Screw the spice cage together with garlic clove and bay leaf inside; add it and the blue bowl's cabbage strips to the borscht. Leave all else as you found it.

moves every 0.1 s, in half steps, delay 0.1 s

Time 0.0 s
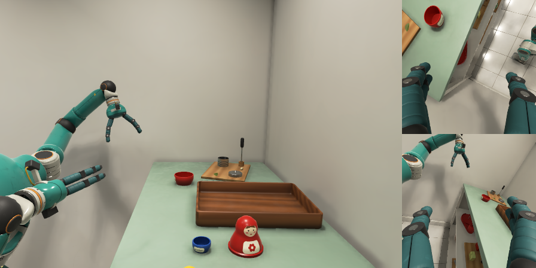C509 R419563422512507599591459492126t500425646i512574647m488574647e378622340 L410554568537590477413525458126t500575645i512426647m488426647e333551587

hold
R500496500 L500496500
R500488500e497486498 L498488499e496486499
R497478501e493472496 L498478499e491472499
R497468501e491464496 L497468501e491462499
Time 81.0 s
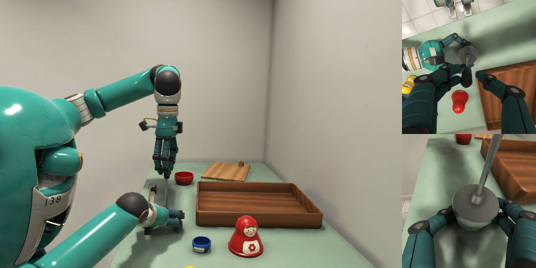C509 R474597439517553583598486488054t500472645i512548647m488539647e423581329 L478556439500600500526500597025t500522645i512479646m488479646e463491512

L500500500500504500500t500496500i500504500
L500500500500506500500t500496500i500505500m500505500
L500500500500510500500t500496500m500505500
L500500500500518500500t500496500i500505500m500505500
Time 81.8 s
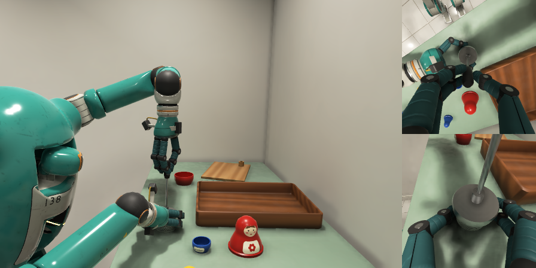C509 R474597439517553583598486488054t500472645i512548647m488539647e423581329 L478556439500600500552500586009t500514646i512487647m488488647e463493512

L501500498500606500500t500478488i500517492m500516492
L502500497500608500500
L502498497500608500500t500478488i500518492m500518492
L499498497500608500500t500477487i500519491
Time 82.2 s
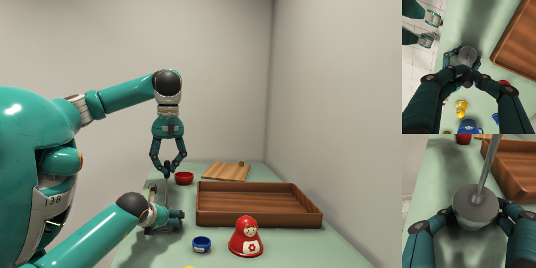C509 R474597439517553583598486488054t500472645i512548647m488539647e423581329 L479556439500600500599500516005t500512644i512489646m488490646e465498511

L499500497500610500500m500519491e504512500
L499498497500610500500
L499498497500608500500
L498498499500608500500
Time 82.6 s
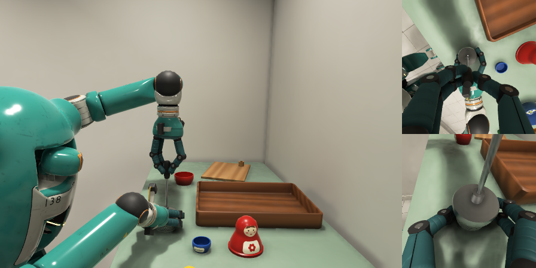C509 R474597439517553583598486488054t500472645i512548647m488539647e423581329 L479556438500600500585500447005t500512644i512489646m488490646e466500511

L498500499500610500500
L497500498500610500500e504512497
L497498498498608499500
L497498501498608499500
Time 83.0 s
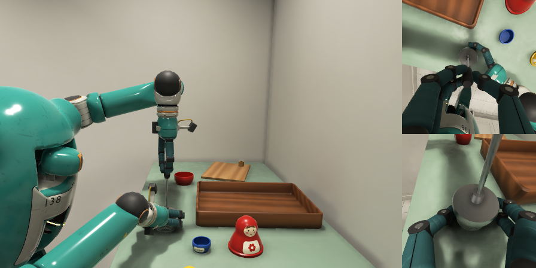C509 R474597439517553583598486488054t500472645i512548647m488539647e423581329 L478556438500600500519500402005t500512644i512489646m488490646e467504511

L497500501500608500500
L497498501500608500500
L497498501500610500500e502508501
L499498502500610500500
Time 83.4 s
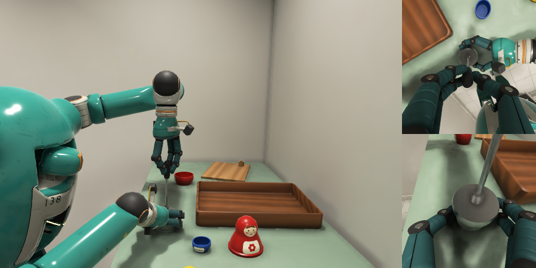C509 R474597439517553583598486488054t500472645i512548647m488539647e423581329 L478556438500600500442500419005t500512644i512489646m488490646e468508511

L499498502500608500500
L499498502500608500500
L499498502500608500500
L501498503500608500500e502508501
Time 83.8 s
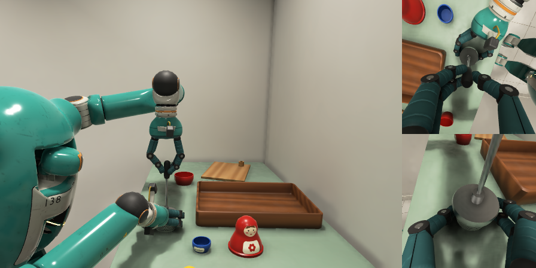C509 R474597439517553583598486488054t500472645i512548647m488539647e423581329 L477556438500600500401500487005t500511644i512489646m488490646e468510511

L501498503500608500500
L502498501500606500500
L502498501500610500500
L502498501500602500500
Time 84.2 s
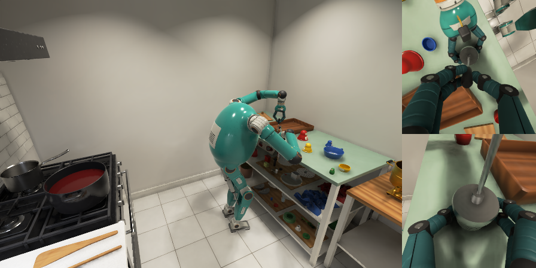C524 R667693651490553584597486520054t500472645i512548647m488539647e653678531 L670653653500600500411500545005t500511644i512489646m488490646e639611718

L501498501500562500500
L500498500500522500500t500480490i500517493m500516493
Lt500485493i500513495m500512495
hold
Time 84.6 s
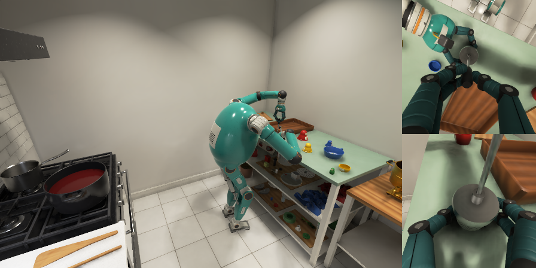C524 R667693651490553584597486520054t500472645i512548647m488539647e653678531 L670653653500600500434500575005t500511644i512489646m488490646e639612718

hold
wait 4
Lt500492497i500506498m500506498
L500496500500496500500t500499500i500501500m500501500
L500496500500486500500t500501500i500499500m500499500
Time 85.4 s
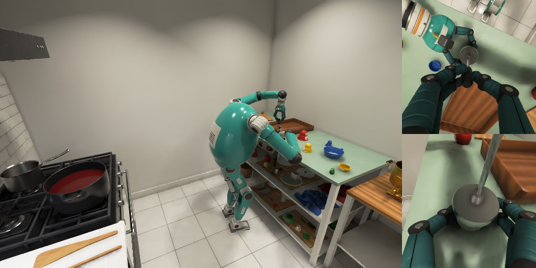C524 R667694651490553584597486520054t500472645i512548647m488539647e653678531 L670653653500600500434500575006t500512645i512489646m488489646e639612718

L500498500500474500500t500502500i500497500m500497500e497490500
L500500500500454500500t500503499i500496499m500497499
L499500499500432500500t500507500i500492500m500492500
L499502499500414500500t500507500
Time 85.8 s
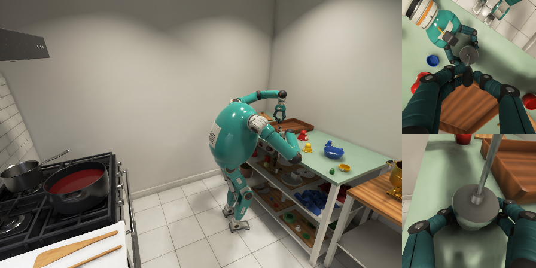C524 R667694651490553584597486520054t500472645i512548647m488539647e653677531 L670653653501600500420500560011t500515645i512486646m488486646e638610718

L499500499500402500500t500505501
L499500499500396500500e497484500
L500500497500394500500
L500500497500394500500m500499500
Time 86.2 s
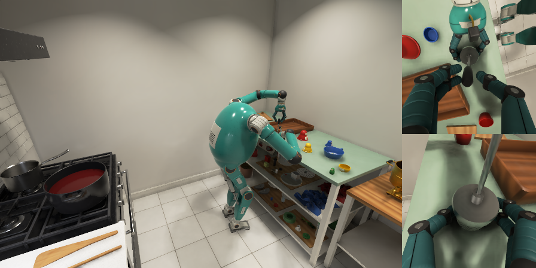C524 R667694651490553584597486520054t500472645i512548647m488539647e653678531 L670653652500600500400500493025t500521645i512479647m488480647e638608718

L500500497500392500500
L501500499500394500500
L501500499500394500500e496480501
L501498499500394500500
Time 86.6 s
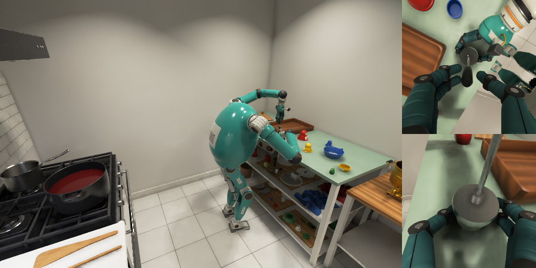C524 R667694651490553584597486520054t500472645i512548647m488539647e653678531 L670653652500600500436500423025t500522645i512479647m488479647e638606718

L503498500500394500500
L503500500500394500500
L501502501500394500500
L501500501501394499500
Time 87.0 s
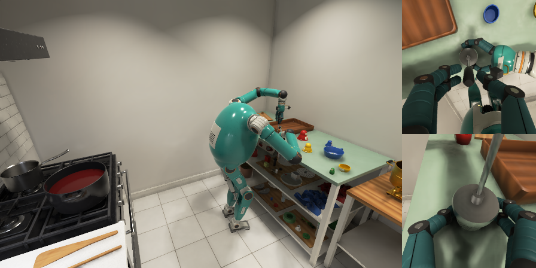C524 R667694651490553584597486520054t500472645i512548647m488539647e653678531 L670653652500600500521500402025t500522645i512479647m488479647e637602718

L501500501501392499500e494478497
L501500501500394500500
L501498501500394500500
L500500503500394500500
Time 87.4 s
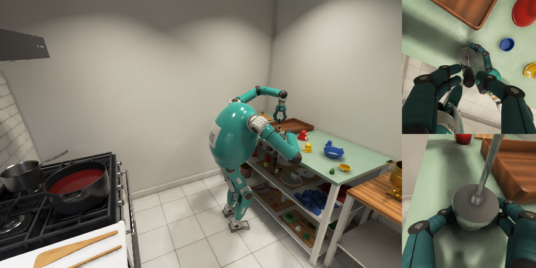C524 R667694651490553584597486520054t500472645i512548647m488539647e653678531 L671653652500600500579500439025t500522645i512479647m488479647e636598717

L501500501500394500500
L500500503500394500500
L500500503500392500500e492478500
L500500503500394500500
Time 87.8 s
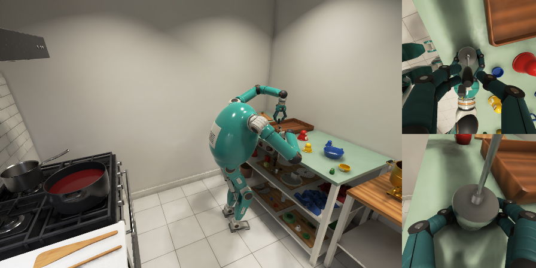C524 R667694651490553584597486520054t500472645i512548647m488539647e653678531 L671653652500600500599500515025t500522645i512479647m488479647e635596718

L499500501501394499500
L499500501500394500500
L497500503500394500500
L497500503500394500500
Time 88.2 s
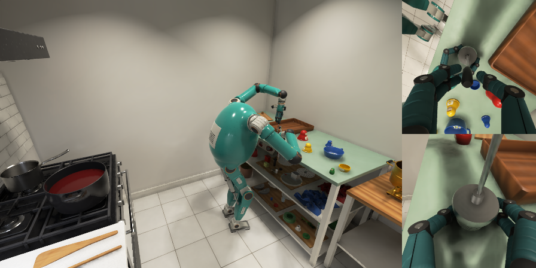C524 R667694651490553584597486520054t500472645i512548647m488539647e653678531 L671653653500600500558500581025t500522645i512479647m488479647e633592717

L497500500500400500500e492478497
L500500500500438500500
L500498500500478500500
hold
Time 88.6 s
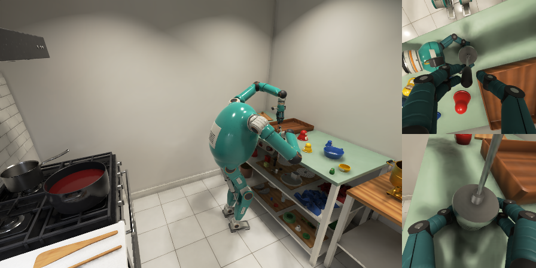C524 R667694651490553584597486520054t500472645i512548647m488539647e653678531 L670653653500600500496500600025t500522645i512479647m488479647e632588717

hold
Lt500496500i500504500m500505500
L500500500500502500500t500495500i500505500
L500500500500504500500t500495500i500505500m500505500
